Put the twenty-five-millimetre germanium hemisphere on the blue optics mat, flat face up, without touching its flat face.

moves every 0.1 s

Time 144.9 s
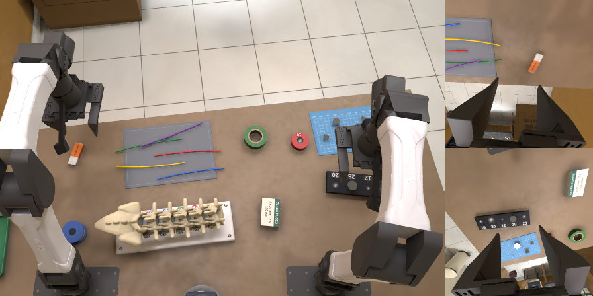C569 R574724316499600499400499500075 L412735348501600498400501499075

R500500500500500500491
R503506503
R507516507499500500482
R510528510499500501500
R512537511499500501486
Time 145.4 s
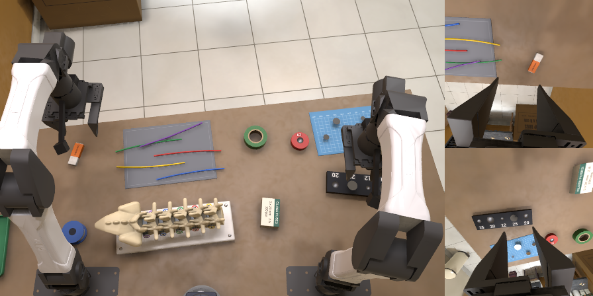C569 R577731319499600499400499500040 L412735348501600498400501499075

R512542510
R511544509
R509542506500500501500
R506537504
R503531502
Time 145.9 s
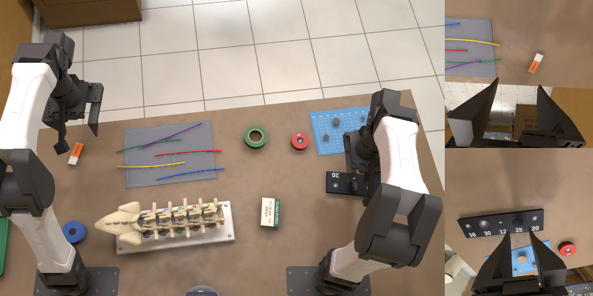C569 R581749323499600500400499500037 L412735348501600498400501499075

R502525500
R501517498
hold
hold
hold
R500508498500500500500
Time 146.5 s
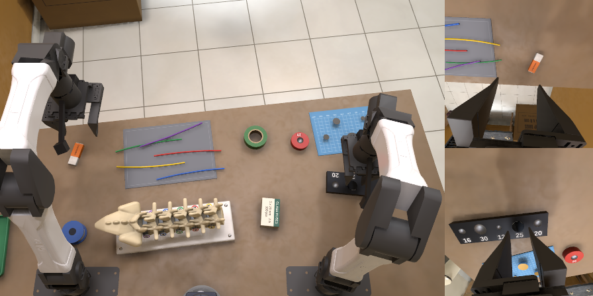C569 R581754323499600500400499500037 L412735348501600498400501499075

R501513498501500500500
R501514498502500500500
R502512499
R501509500
R501507500501500500500
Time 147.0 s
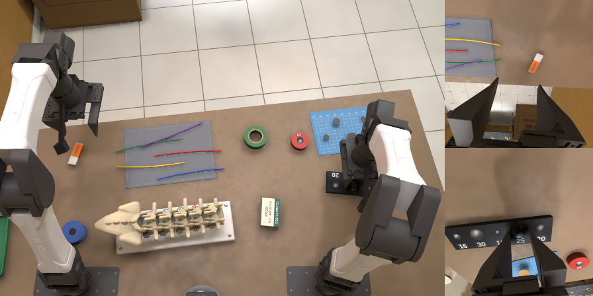C569 R582759323499600502400499500037 L412735348501600498400501499075

hold
hold
hold
R500502499500499500497
hold
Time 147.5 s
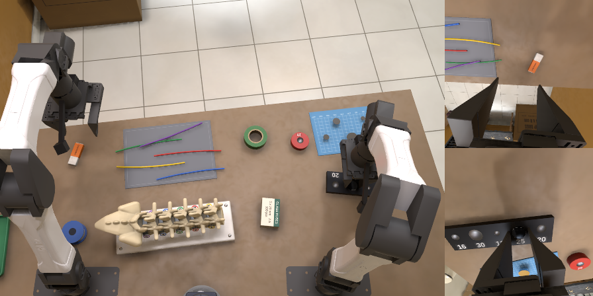C569 R582760323500600503400500500035 L412735348501600498400501499075

R500502499500500500497
hold
R501502498500500500497
hold
R500502499500500500497
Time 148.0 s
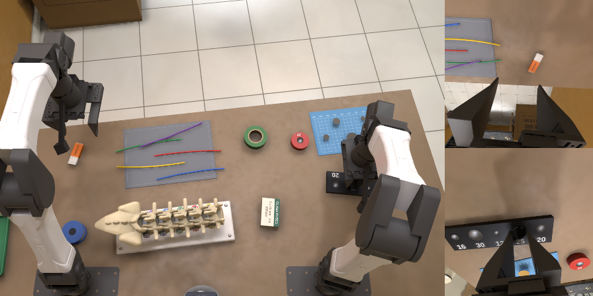C569 R582760323499600503400499500028 L412735348501600498400501499075

hold
R501502499500500500497
hold
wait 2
R501495501
R503487504
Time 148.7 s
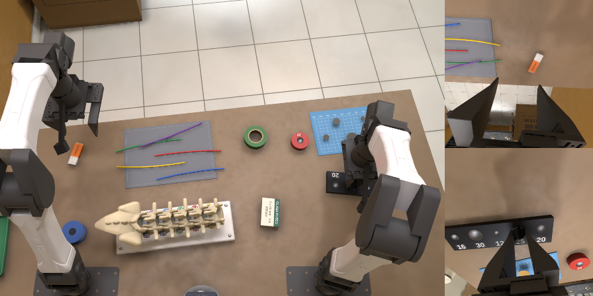C569 R582759323499600503400499500024 L412735348501600498400501499075

R507480511
R511477520500500499500
R515478529499500500500
R518482536
R520489540
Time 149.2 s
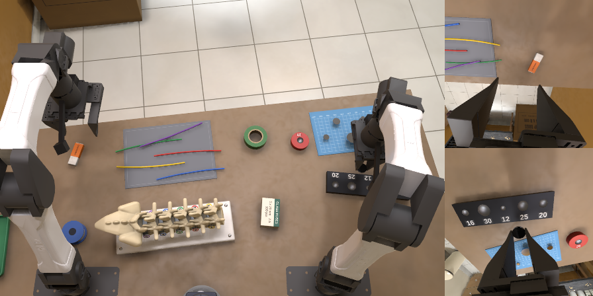C569 R587749334499600502400499500024 L412735348501600498400501499075

R520495541498500500500
R521501541
R521507539
R519512533
R516517527498500500500
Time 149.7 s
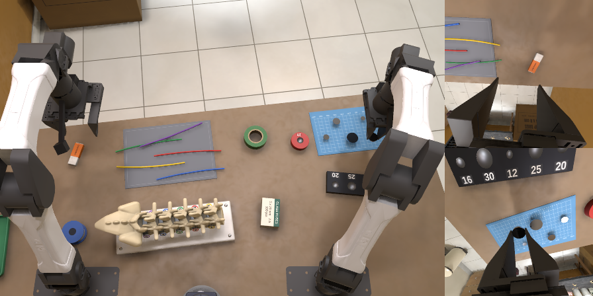C569 R596750353500600502400500500024 L412735348501600498400501499075

R510520516
R506520507497499501500
R503514501
R503508501499500500500
hold
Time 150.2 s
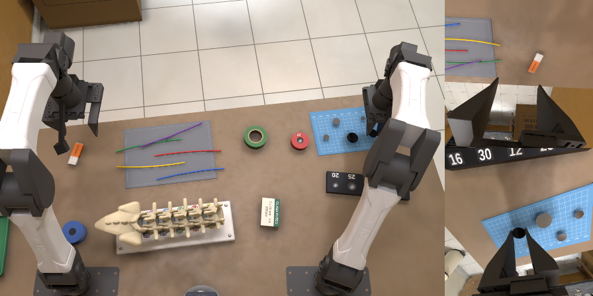C569 R598756358499600499400499500024 L412735348501600498400501499075

R502503500
hold
R501507499
R501511499500500500500
R501513498
R500511499500500500500
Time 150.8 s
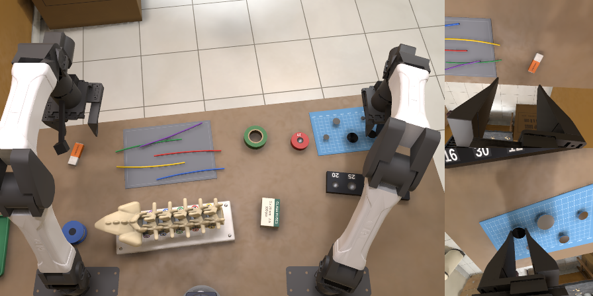C569 R598759358499600500400499499024 L412735348501600498400501499075

R500508499
R501506499
hold
hold
R500502499500500500516
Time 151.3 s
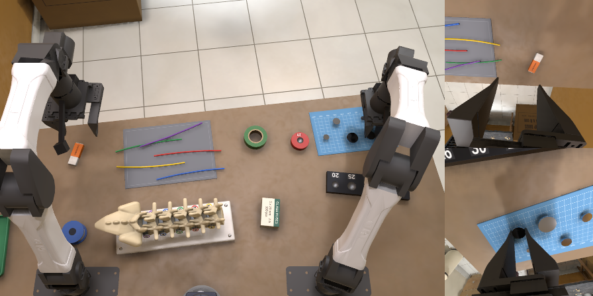C569 R598760358499600501400499499024 L412735348501600498400501499075

hold
R501502499
hold
R501495500
R501485501
R500470501501500499510
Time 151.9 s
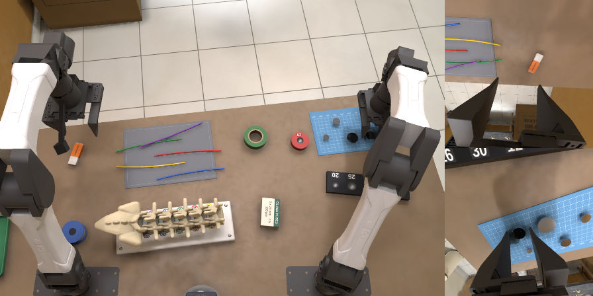C569 R598760358499600500400499499040 L412735348501600498400501499075

R499455498
R498448491502501499529
R496447486
R495458487
R498475493
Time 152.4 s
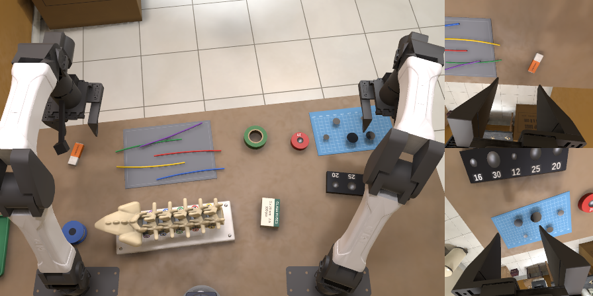C569 R596740353499600500400499500075 L412735348501600498400501499075

hold
hold
R500494500
hold
hold
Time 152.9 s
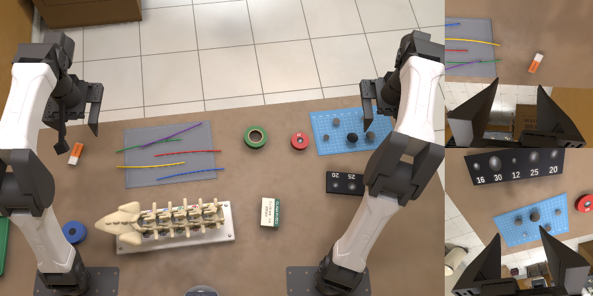C569 R596738353499600500400499500075 L412735348501600498400501499075

hold
hold
hold
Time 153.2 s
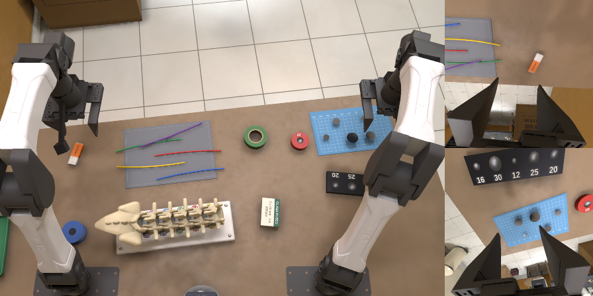C569 R596738353499600500400499500075 L412735348501600498400501499075

hold
hold
hold
hold
hold
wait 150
done
